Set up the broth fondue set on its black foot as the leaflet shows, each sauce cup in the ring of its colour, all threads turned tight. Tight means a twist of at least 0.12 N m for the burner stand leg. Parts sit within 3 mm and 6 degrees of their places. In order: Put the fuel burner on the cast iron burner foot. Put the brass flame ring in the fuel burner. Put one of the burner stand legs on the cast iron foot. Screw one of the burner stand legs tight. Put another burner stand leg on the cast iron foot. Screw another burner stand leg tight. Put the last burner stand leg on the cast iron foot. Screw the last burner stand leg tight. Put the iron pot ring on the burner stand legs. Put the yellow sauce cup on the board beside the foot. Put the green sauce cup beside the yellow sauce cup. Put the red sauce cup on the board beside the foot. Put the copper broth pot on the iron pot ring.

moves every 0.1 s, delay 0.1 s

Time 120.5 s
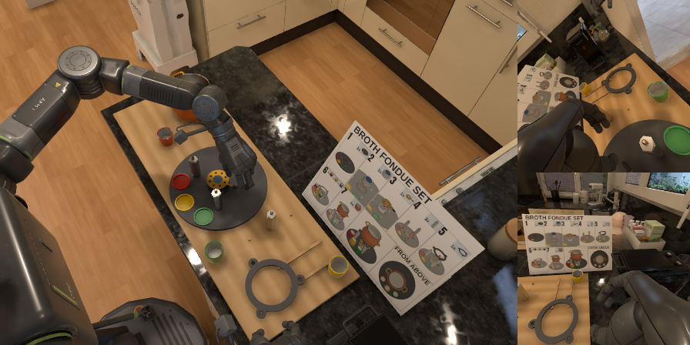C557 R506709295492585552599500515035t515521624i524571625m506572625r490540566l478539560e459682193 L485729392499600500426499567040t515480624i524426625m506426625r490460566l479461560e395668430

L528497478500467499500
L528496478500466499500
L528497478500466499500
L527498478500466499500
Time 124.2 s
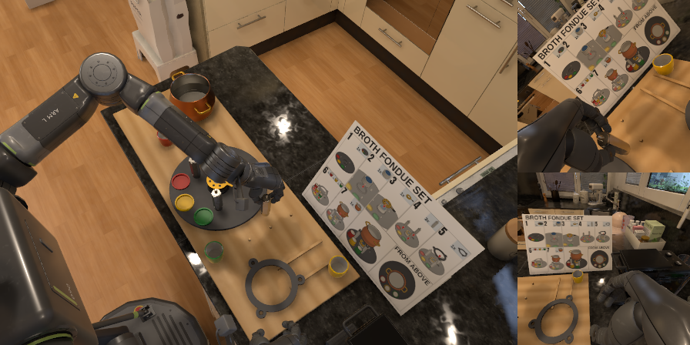C557 R505709296492585552599500515035t515521624i524571625m506572625r490540566l478539560e459682193 L500735387500600499409500458018t515469624i523435625m506436625r490458556l478458551e413659415

L484497529500468500500e499494499
L484497530500468501500e501494497
L484496529500468501500
L484496529500468500500
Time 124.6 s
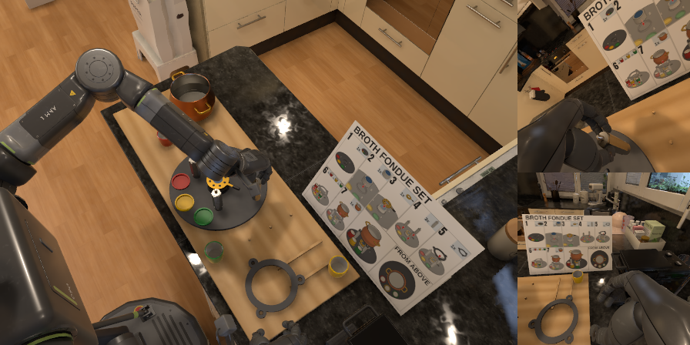C557 R506709296492585552599500515035t515521624i524571625m506572625r490540566l478539560e459682193 L494734398500600499437499422018t515469624i523435625m506436625r490457556l478458551e412657415

L484497529500468500500
L483497530500468501500e504501497
L483497529500468501500e504501497
L484496529501468500500e504502497
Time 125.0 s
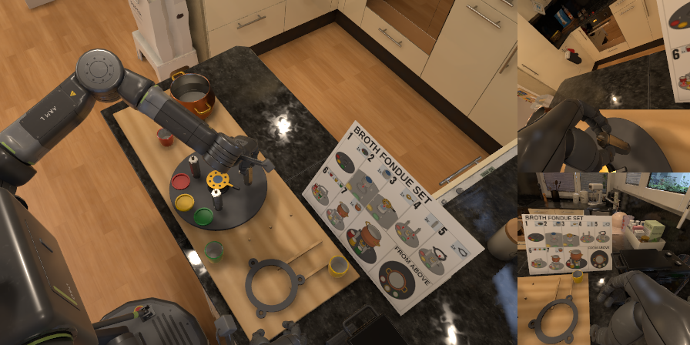C557 R506709296492585552599500515035t515521624i524571625m506572625r490540566l478539560e459682193 L487733410500600499478499402018t515469624i523435625m506436625r490457556l478458551e413657415

L486501525501473500500
L490508517500483501500
L493510510500491501500
hold
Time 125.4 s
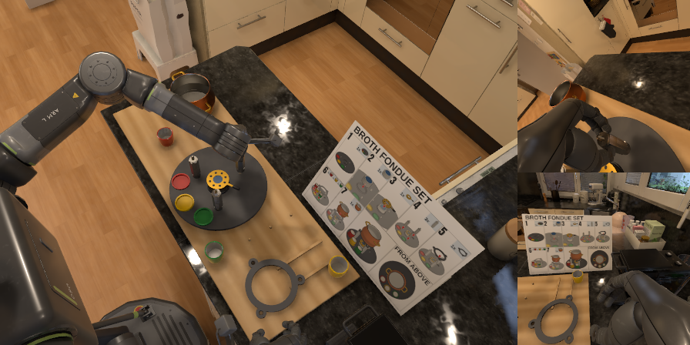C557 R506709296492585552599500515035t515521624i524571625m506572625r490540566l478539560e459682193 L483735419500600499511499401018t515469624i523435625m506436625r490457556l478458551e414661415

hold
L499499499
hold
hold
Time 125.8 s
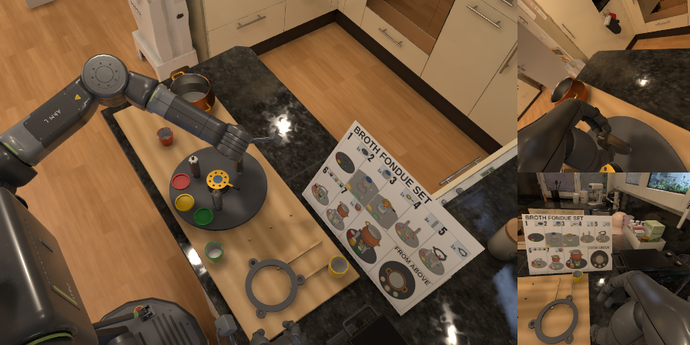C557 R506709295492585552599500515035t515521624i524571625m506572625r490540566l478539560e459682193 L483736420500600500513500401018t515469624i523435625m506436625r490457556l478458551e414661414

hold
L499501500501500499500
L500503499502500499500
L500503498
L499501499
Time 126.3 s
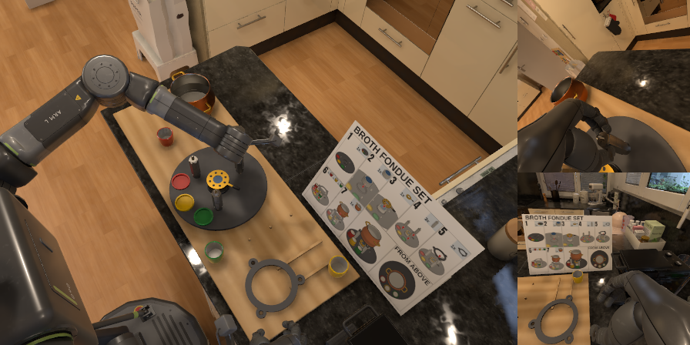C557 R506709296492585552599500515035t515521624i524571625m506572625r490540566l478539560e459682193 L483737419500600501512501401018t515469624i523435625m506436625r490457556l478458551e415662414

L498502501
L498504501
L499506501
L499506501t499489497
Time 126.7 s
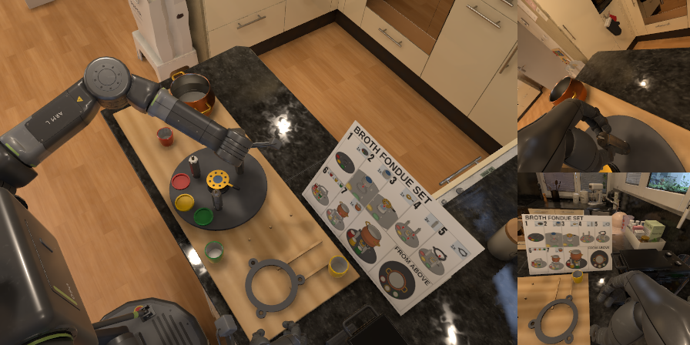C557 R506709296492585552599500515035t515521624i524571625m506572625r490540566l478539560e459682193 L483739419500600502513502401018t515469624i523435625m506436625r490457556l478458551e415663414

hold
L498501500500501500500
L498500500500505500500
L498500500500511500500
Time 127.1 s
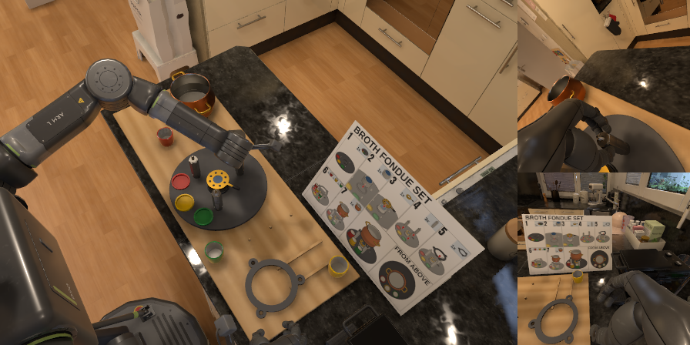C557 R506709295492585552599500515035t515521624i524571625m506572625r490540566l478539560e459682193 L483740419500600502511502401018t515469624i523436625m506436625r490457556l478458551e415663414

L498500500500521499500e487493511
L498500500500532499500
L498500501500543500500e470489522
L497500501500550500500
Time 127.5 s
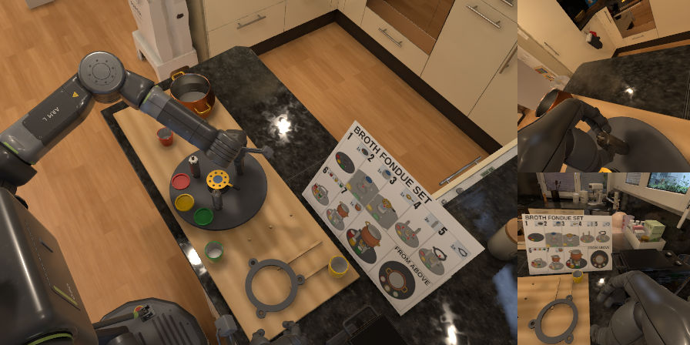C557 R506709295492585552599500515035t515521624i524571625m506572625r490540566l478539560e459682193 L483740419501600502477502403018t515469624i523436625m506436625r490457556l478458551e406660421

L497500501500554500500e460494525
L498501501499554500500e459505525
L498500501499549500500
L497501501499542499500
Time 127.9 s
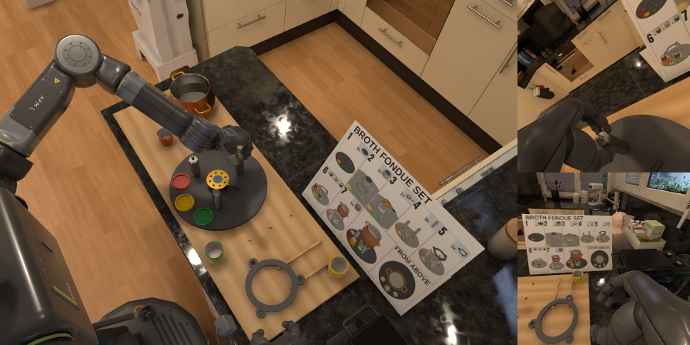C557 R505709296492585552599500515035t515521624i524571625m506572625r490540566l478539560e459682193 L483740419501600500417501444018t515469624i523436625m506436625r490457556l478458551e391660430

L498501501500538499500
L498501501500534499500
L498500501500530500500e491513506
L499500502500529500500e490528508
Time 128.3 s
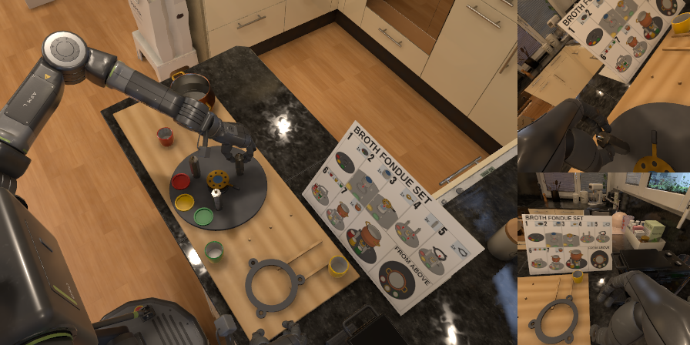C557 R506709295492585552599500515035t515521624i524571625m506572625r490540566l478539560e459682193 L482740419502600499400502492018t515468624i523435625m506435625r490457556l478458551e386663433

L499500502499530500500e492541508
L499500502499532500500e495546504
L499500502499534499500e504545499
L499500502500538499500e514541493
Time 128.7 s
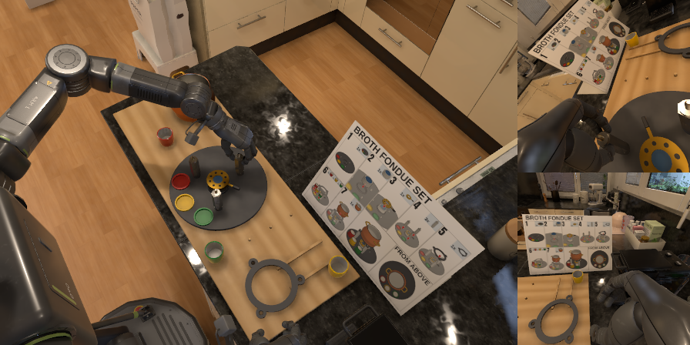C557 R505709296492585552599500515035t515521624i524571625m506572625r490540566l478539560e459682193 L482741420501600498406502535018t515469624i523436625m506436625r490457556l478458551e384680435

L499500502500545500500
L499500501500549500500
L500500501500546500500
L500500501500537500500
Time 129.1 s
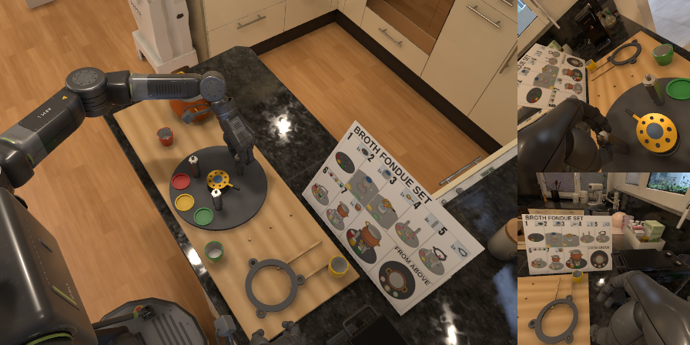C557 R506709295492585552599500515035t515521624i524571625m506572625r490540566l478539560e459682193 L482741420500600498444502583018t515468624i523436625m506435625r490457556l478458551e399688427

L499500501500525500500
L499500500500515500500
hold
hold
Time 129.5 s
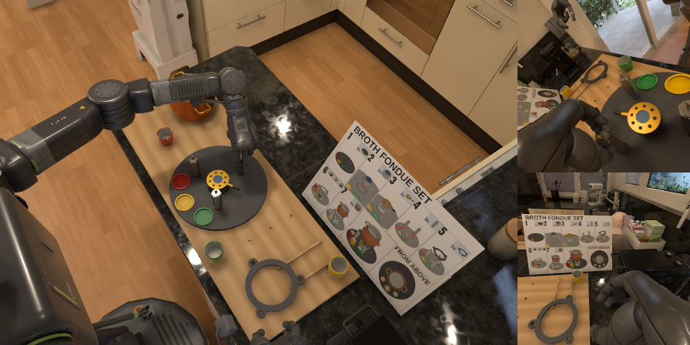C557 R506709296492585552599500515035t515521624i524571625m506572625r490540566l478539560e459682193 L482741420500600497473503596018t515468624i523436625m506436625r490457556l478458551e408688421

hold
L499500500501495500500t499494499i500503499m500504499
L499500500501489500500t500499500i500501500m500501500
L499500501501478500500t500501500i500499500m500499500e471499520
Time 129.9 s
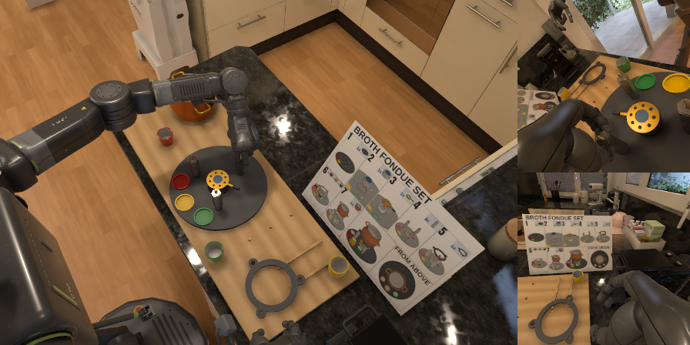C557 R506709295492585552599500515035t515521624i524571625m506572625r490540566l478539560e459682193 L482741420499600498469502595019t515469624i524436625m506436625r490457556l478458551e406688423

L499500501501468500500t500501500i500498500m500498500
L498500501501457500500t500501500i500497500m500498500
L499499500501452500500t500502500i500497500m500498500e455488523
L499498499500454499500t500503500i500497500m500497500
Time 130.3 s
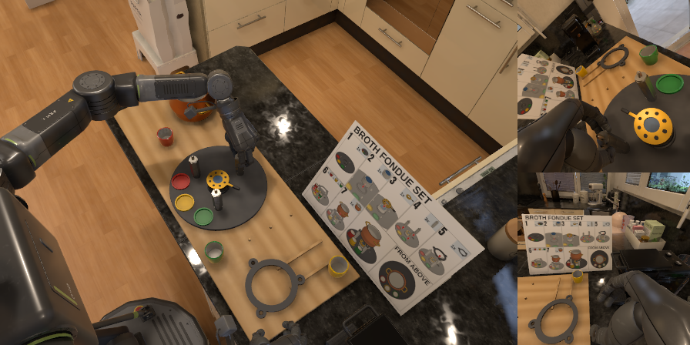C557 R506709296492585552599500515035t515521624i524571625m506572625r490540566l478539560e459683193 L482741420499600500429500570023t515471624i524433625m506433625r490457556l478458551e390686432

L499497499500459499500t500504500m500497500r500502502l501502502
L499497499500462499500r500502504l500502504
L499498499500464499500t500503500i500499500l500501503e494476503
L499499500499465500500r500501506l500501505
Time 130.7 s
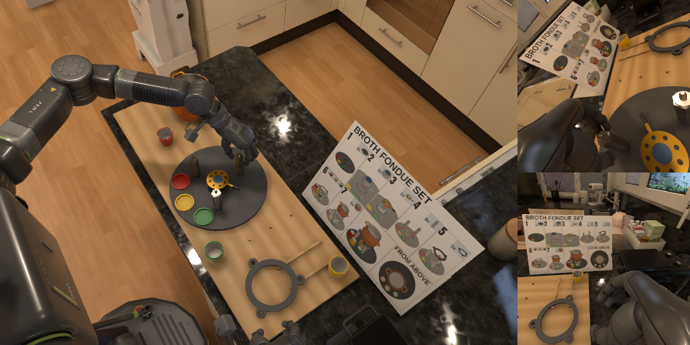C557 R505709295492585552599500515035t515521624i524571625m506572625r490540566l478539560e459683193 L482741420500600500402500520029t515475624i524431625m506430625r490459558l478460553e383678435

L499499500499466500500r500501505e505482498
L499501500500463500500r500501504l501501504
L500499500500458500500r500500502
L500498501500455500500r500500502l501500502
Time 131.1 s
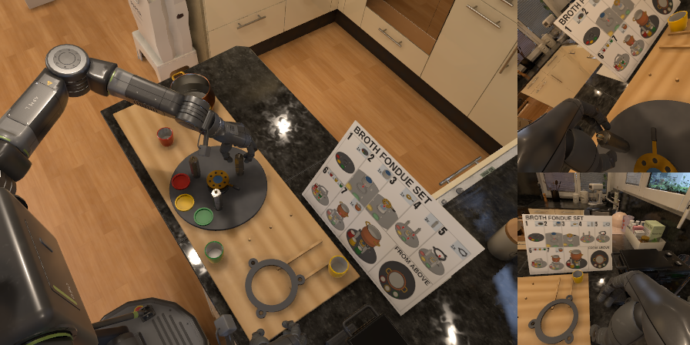C557 R505709296492585552599500515035t515521624i524571625m506572625r490540566l478539560e459682193 L482741420500600500405499470031t515476624i524430625m506430625r490460564l478461558e386673434

L500498501500451500500r500500502e530500487
L500499500500447500500
L500499500500445500500e542502477
L499500501500445501500
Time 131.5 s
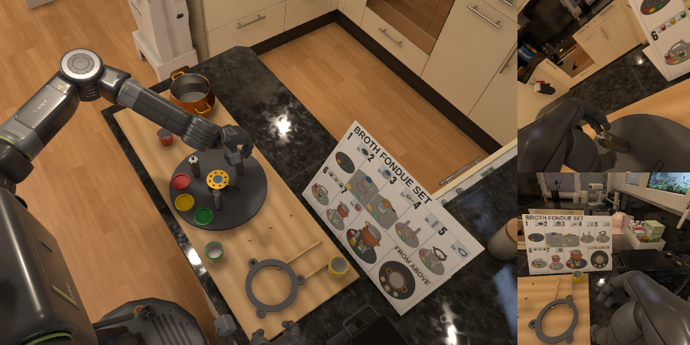C557 R505709296492585552599500515035t515521624i524571625m506572625r490540566l478539560e459682193 L482741420501600499446500416031t515476624i524430625m506430625r490460566l479461559e399673428

L499499501500444501500e543507470
L499500500500446501500t500496500i500503500m500504500
L498500499500452501500t500495500i500504500m500505500
L498500499500461501500i500504500m500505500
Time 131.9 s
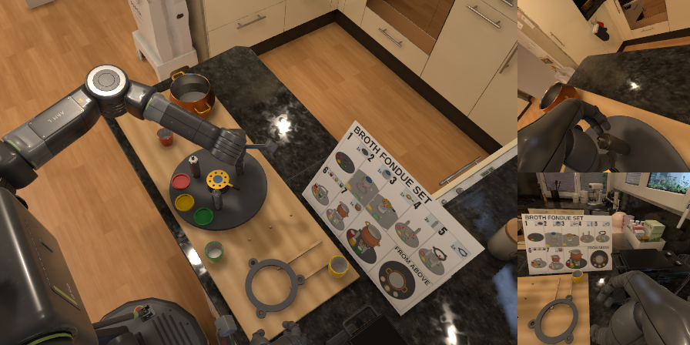C557 R506709295492585552599500515035t515521624i524571625m506572625r490540566l478539560e459682193 L483741420501600500519500402028t515475624i524432625m506432625r490460566l479461559e414677416

L498499500500474500500t500496500i500504500m500505500
L498499500500486500500t500496500i500504500m500505500
L498499500499499500500t501501500i500504500m501500500e503498498
L498500501499511500500t501496499i500501500m500502499e496495506
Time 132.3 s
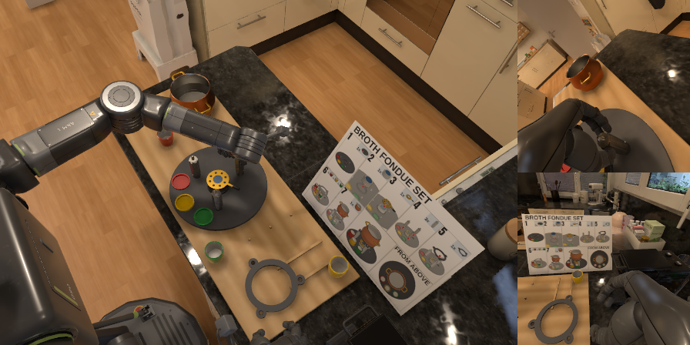C557 R506709296492585552599500515035t515521624i524571625m506572625r490540566l478539560e459682193 L483741420500600500549500413020t514472625i524436625m506436626r490460566l479461559e418679412

L498499501500524500500t501491498i499502499m500505498r500500498l500500498
L499499500500534500500t501488497i499503499m499506498r500500497
L499499501500545500500t500490497m500504498l501500497e471488526
L498499501500553499500t499490497i499505498m500505498r500500497
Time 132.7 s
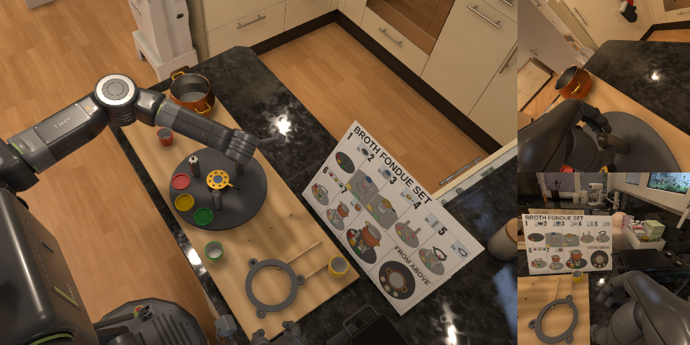C557 R506709295492585552599500515035t515521624i524571625m506572625r490540566l478539560e459682193 L483741420500600500514500401019t516470624i524436625m506437625r490460564l479461558e411676420

L498499501500557499500r500500497l501499497
L498499501500557500500t498488497m500506498e457492527
L498499501500556500500t498487497i500505499r500500497l500500498
L498499501499555499500t498486496i499506499m500507498l500500498
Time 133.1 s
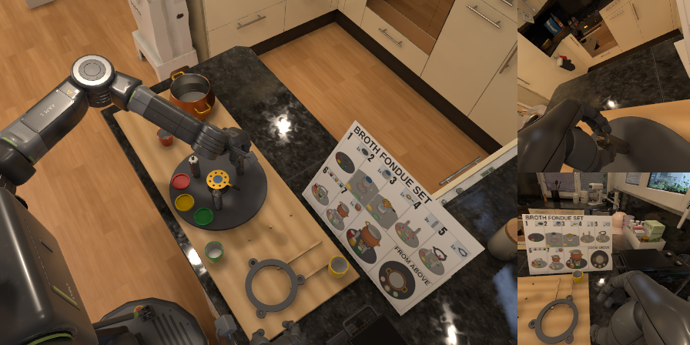C557 R505709296492585552599500515035t515521624i524571625m506572625r490540566l478539560e459682193 L483741419499600500439499420018t516470624i523437625m506437625r490460561l479460555e394673430

L498499501499550499500t498487496r500499497l500500498e470495513
L498500501499545499500m500508497l500499498
L498500501500541500500t497488496r500499498
L499499501500537500500
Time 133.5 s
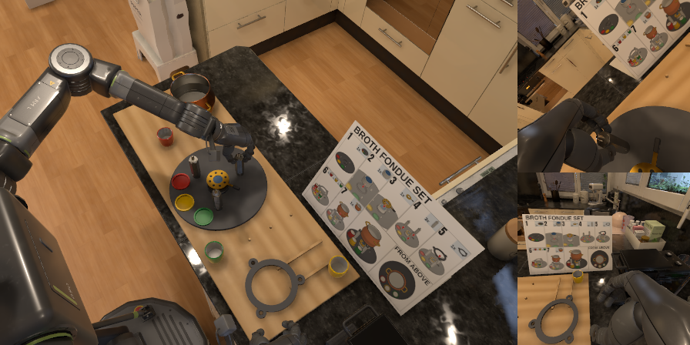C557 R506709296492585552599500515035t515521624i524571625m506572625r490540566l478539560e459682193 L482741419499600500403499477017t516469624i523436625m506437626r490459558l479460552e385672434

L499499501499535499500
L499499502499534499500r500499499l500499499
L499499502500537500500e504529498
L499499501500539500500e511537494
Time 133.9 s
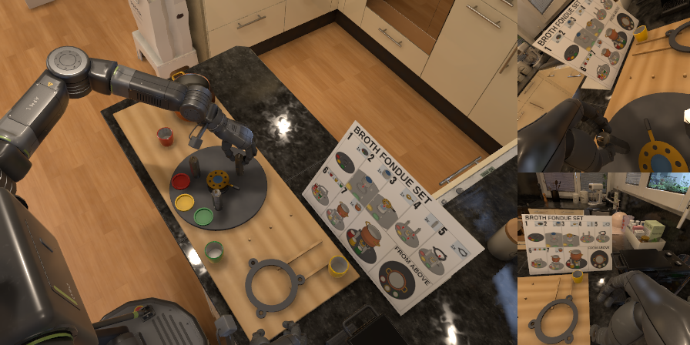C557 R506709295492585552599500515035t515521624i524571625m506572625r490540566l478539560e459682193 L483741419500600500404500526017t515469624i523437625m507437626r490458557l478459551e384679435

L499499501499542500500r499499499e520538488
L499499502499548500500
L499499501500551499500
L499499501500547499500
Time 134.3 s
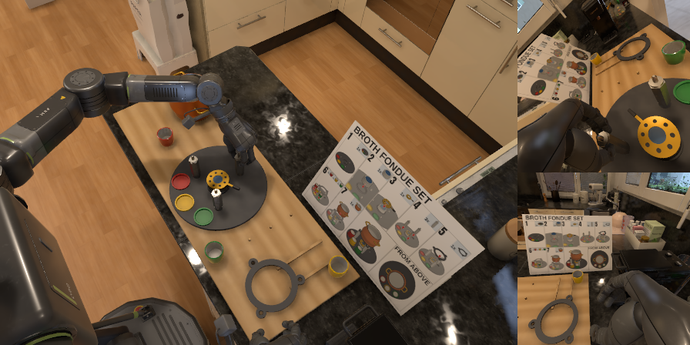C557 R505709296492585552599500515035t515521624i524571625m506572625r490540566l478539560e459682193 L482741420500600500437500578017t515469624i523437625m507437626r490458556l478458551e397690428

L499499500500537500500
L499499500500526500500
L499499500501515500500
L499499501501507500500
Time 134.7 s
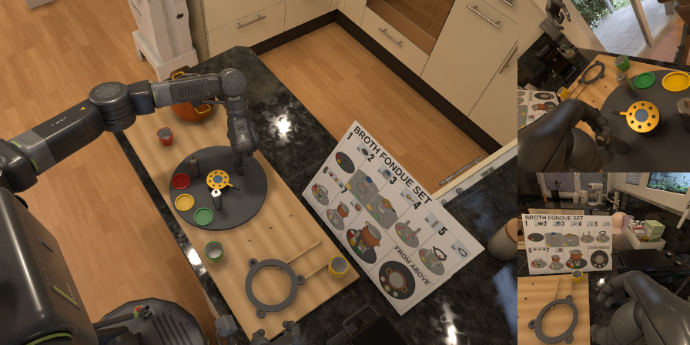C557 R506709296492585552599500515035t515521624i524571625m506572625r490540566l478539560e459682193 L482741420501600499479502598017t515470624i523437625m507437625r490458556l478458551e410689419

Lt497489497i500504499m499507497r500499500
Lt497490498i500503499m499506498
Lt497492498
L499499500t498493498i500502499m500505498
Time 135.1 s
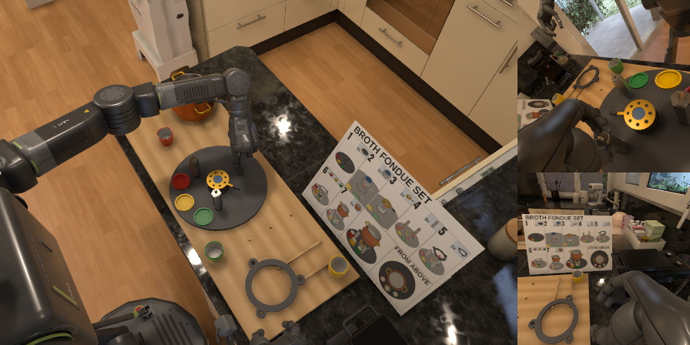C557 R505709295492585552599500515035t515521624i524571625m506572625r490540566l478539560e459682193 L482741420500600499483501599018t515470624i524437625m506437626r490457556l478458551e411688418

L499499500500496500500t499497499i500501500m500502499
L499499501500491500500t500500499i500499500m501500500
L499499501500480500500t500501500m500499500
L499499501500470500500t500502500i500498500m500499500e465504525
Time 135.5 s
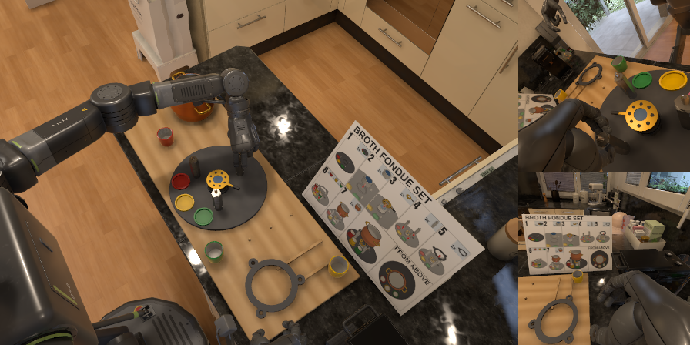C557 R506709295492585552599500515035t515521624i524571625m506572625r490540566l478539560e459682193 L483741420500600500470500595021t515471624i524436625m506436626r490457556l478458551e406689422

L498499501500459500500t500502500i500498500m500498500
L498500501500451500500t500504500i500496500m500495500r500501500e452497527
L498499500499450500500t500504500i499495500m500495499r500500503l500501501
L498498499499454499500r500502506l501502505
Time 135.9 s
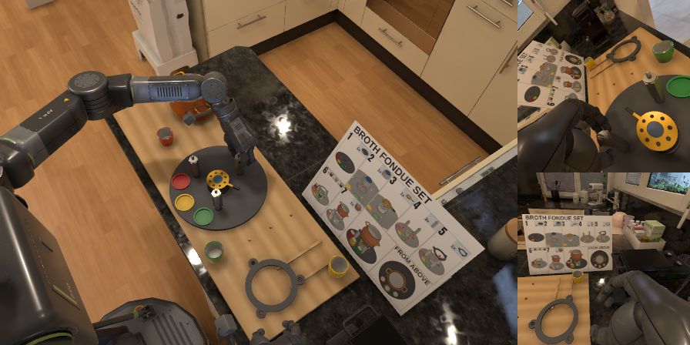C557 R505709296492585552599500515035t515521624i524571625m506572625r490540566l478539560e459682193 L482741420499600500419499559029t515475624i524432625m506431626r490458557l478459551e388688432

L499499499499458499500r500501504l500501504
L499499499500460500500r500502505l501502504
L499499500500461500500r500501505l501502503
L499499500500461500500l501501503
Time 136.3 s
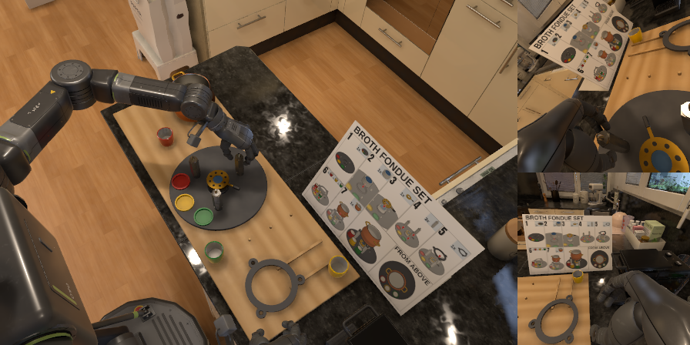C557 R505709296492585552599500515035t515521624i524571625m506572625r490540566l478539560e459682193 L482741420500600500400500506032t514476624i523430625m506430625r490460563l479461556e382684435

L499500501499459500500
L500499501500455500500
L500499500500452500500l500500501
L501499500500448500500
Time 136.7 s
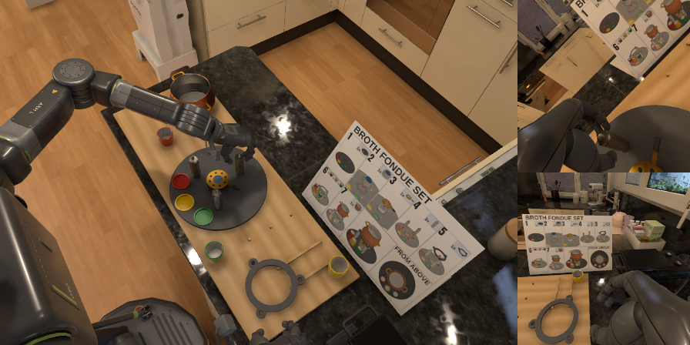C557 R505709296492585552599500515035t515521624i524571625m506572625r490540566l478539560e459682193 L482741420500600499415499447032t514476624i523430625m506430625r490460566l479461558e387684433

L500499500500444500500e540503481
L500499501500442500500l500499501
L499499501501445501500t501495500i500505500m500504500
L499500500500453501500m500509500
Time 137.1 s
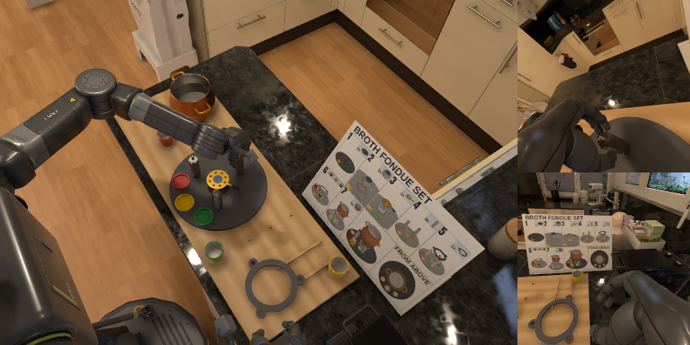C557 R506709295492585552599500515035t515521624i524571625m506572625r490540566l478539560e459682193 L483741420501600499477500403030t515475624i523431625m506430625r490460566l478461560e403686425

L498500500500464501500m500504500e529503478
L498499501500475501500t500501500i500505500m500505500
L498499501i500505500m500503500
L498499500500501500500t500498500i500501500m500501500
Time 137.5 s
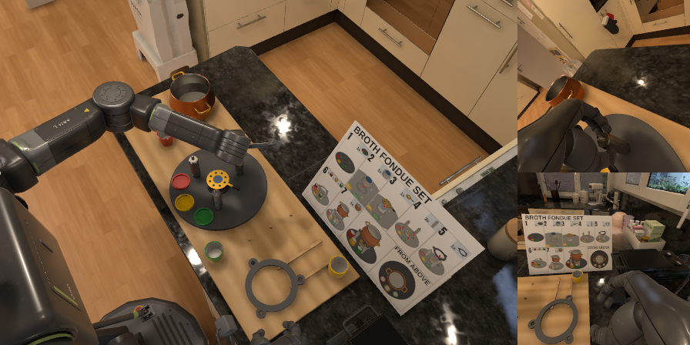C557 R506709295492585552599500515035t515521624i524571625m506572625r490540566l478539560e459682193 L483741420500600500514500401022t515474624i523437626m506437625r490460566l478461560e411687419

L498500500500513500500t501492499i500501499m500502499r500500498l501500498
L498500500500526500500t501493499m500501499r500500497
L499499500500536500500t500493498i500502499m500502499l501500497
L499499501500544500500t499493498i499503499m500503499r500500497e468493523
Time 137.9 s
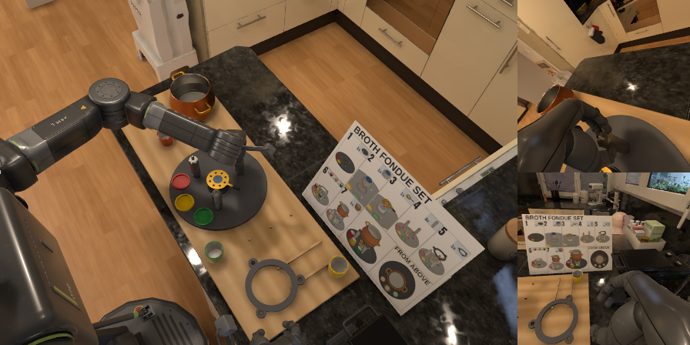C557 R506709295492585552599500515035t515521624i524571625m506572625r490540566l478539560e459682193 L483741419500600500482500402019t516471624i524436625m506437625r490460563l479461558e404687424

L499499501499549500500t499492498i499504499r500500497l501500498
L498499501499551499500t499491497i499504499m500504498l501500498
L498499501499552499500t499489497i500505499m500505498r500500497l500500498e461496519
L498499501500552499500t499489497l500500498
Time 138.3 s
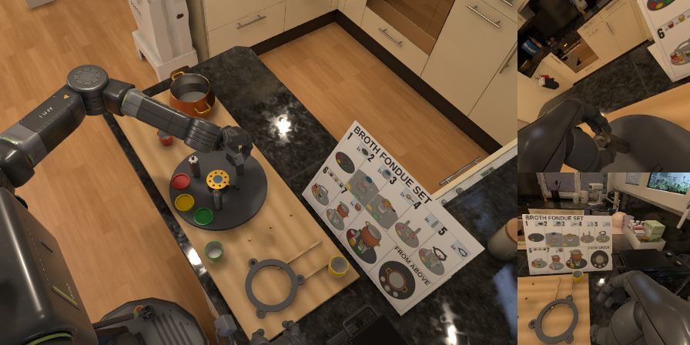C557 R505709296492585552599500515035t515521624i524571625m506572625r490540566l478539560e459682193 L482741420499600499423499436018t516470624i523437625m506438625r490460560l479461555e389684432

L499499501500549499500t499488497i499506498m500507498r500499497l500500498e475494510
L499499501500545499500l500499498
L499499501499542499500t498489497i499506498r500499498l500499498e492497503
L499499501499539499500
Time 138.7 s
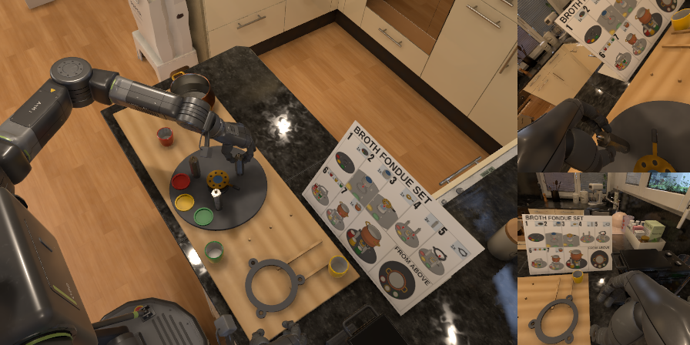C557 R506709296492585552599500515035t515521624i524571625m506572625r490540566l478539560e459682193 L482741420499600500400499496018t516470624i524437625m506437625r490459557l479460552e382683435

L499499501499538499500
L499499500500539500500r500499499l500499499
L499499500500542500500e519524490
L499499501499544500500
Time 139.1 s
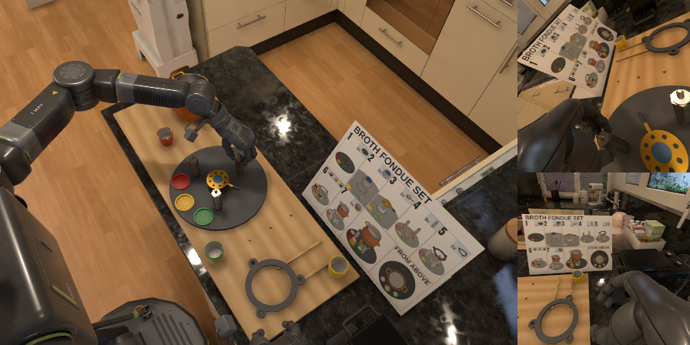C557 R506709295492585552599500515035t515521624i524571625m506572625r490540566l478539560e459682193 L483741420499600501413499549018t516470624i524437625m506437625r490458556l478459551e386688433

L499499500499543499500t499490497i499505499r499499499
L499499500500539499500t499488497i499506499
L499499500500530500500t498493498i499503499m500505498
L499499500500519500500r500499500
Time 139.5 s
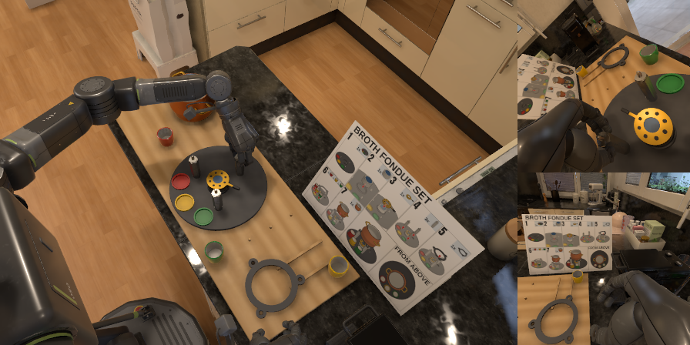C557 R506709296492585552599500515035t515521624i524571625m506572625r490540566l478539560e459682193 L483741420500600499450501587018t515470624i524438625m506438625r490457556l478459551e399691426

L498499500500509500500t499492498
hold
hold
L498499501500495500500t499493499m500504499
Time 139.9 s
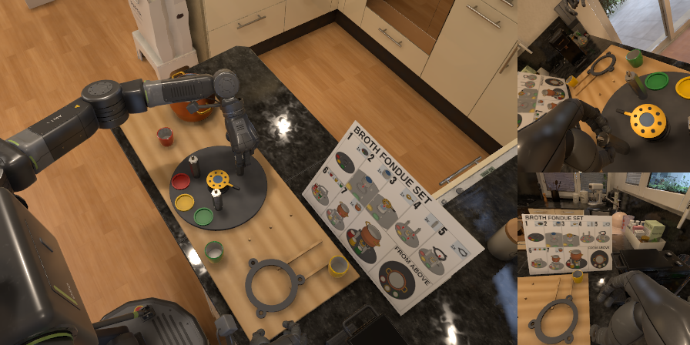C557 R506709296492585552599500515035t515521624i524571625m506572625r490540566l478539560e459682193 L483741420500600499457501590018t515471624i523437625m506438625r490457556l478459551e401691425

L499499501500489500500t500497500i500501500m500502500
L499499501500478500500t500501500i500499500m500499500
L498499501500469500500i500499500e469499517
L498500501500461500500t500502500i500498500m500498500
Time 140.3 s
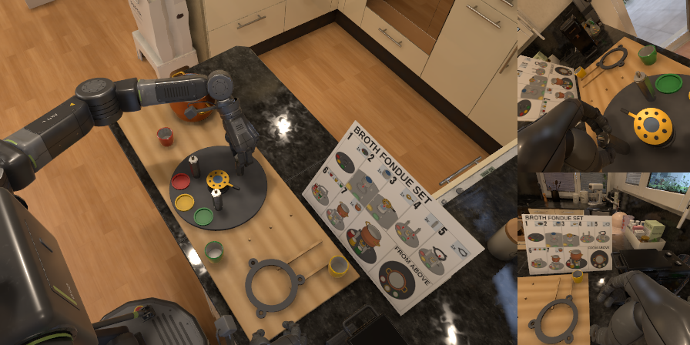C557 R506709295492585552599500515035t515521624i524571625m506572625r490540566l478539560e459682193 L483741420499600499434500575021t514472624i524436625m507436625r490457556l478459551e393692429

L499500501500456500500t500503500i500497500m500498500
L499499501500455499500t500504500i500495500m500495500r500501501l500500501
L499498500500458499500i500495500m500495499r500502503l500500503
L499499499499460500500t501502500i500497500r500503505l500501503
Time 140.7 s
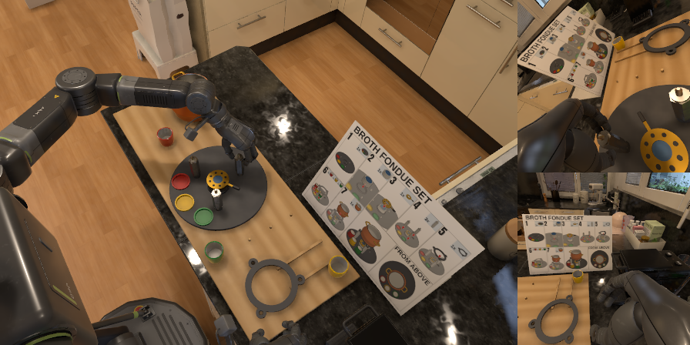C557 R505709296492585552599500515035t515521624i524571625m506572625r490540566l478539560e459682193 L482741420500600500403500524029t514476624i524431625m507431625r490458557l478459552e382688434

L499499500499460500500r500501506l501502505
L499499500500459500500r500501504l501501503
L500499500500456500500l500500503
L500499500500452500500r500500502l500500502
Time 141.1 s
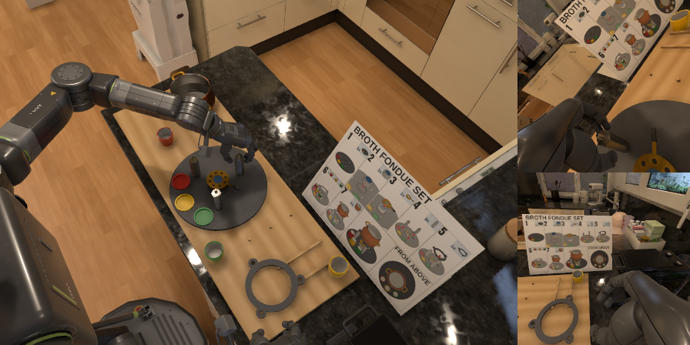C557 R505709296492585552599500515035t515521624i524571625m506572625r490540566l478539560e459682193 L482741420500600499406500467032t515476624i524430625m507429625r490460563l478460557e383687434

L500499501500449500500r500500502
L500499501500448500500r500500502
L500499501500448501500r500500502l501500501e539503480
L499500500500449501500t500499500l501501502
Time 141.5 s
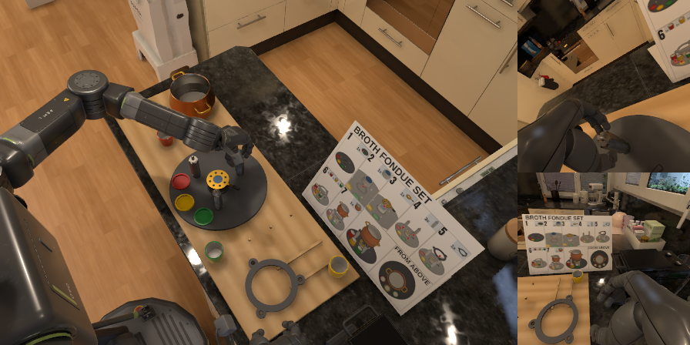C557 R506709295492585552599500515035t515521624i524571625m506572625r490540566l478539560e459682193 L483741420501600499450499413032t515476624i524430625m507429625r490460565l478460558e396689429

L499499500500452501500t500495500i500505500m500506500
L498500500500458501500i500509500m500510500
L498500500500468501500t500495500i500504500m500506500e526502480
L498500500500479501500t500496500i500504500m500504500
